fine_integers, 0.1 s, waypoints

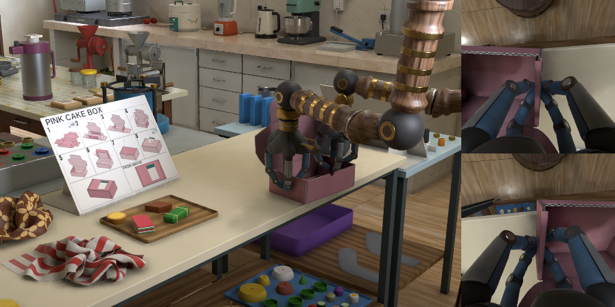R 546 -101 47, 7 7 -99, 74 66 10, 13, tips 0 -13 173, 24 -4 173, -1 20 173, -13 -2 174. L 561 126 48, 6 -8 -99, -66 74 -10, 12, tips 0 18 177, 13 -1 177, 2 -13 177, -14 4 176. Base. Camera -624 1669 734, 65 -70 -29, -74 -68 0
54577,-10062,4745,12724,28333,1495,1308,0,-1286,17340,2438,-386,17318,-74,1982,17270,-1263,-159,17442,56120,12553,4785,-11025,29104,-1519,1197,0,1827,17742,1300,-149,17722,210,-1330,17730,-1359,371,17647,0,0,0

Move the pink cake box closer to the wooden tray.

54634,-9878,4860,12665,28372,1579,0,-100,120,16421,845,-792,16493,-494,215,16206,1231,449,15630,56169,12434,4735,-11044,29109,-1580,0,100,227,16742,-911,634,16239,-240,913,16233,442,-927,16446,-7,2,0
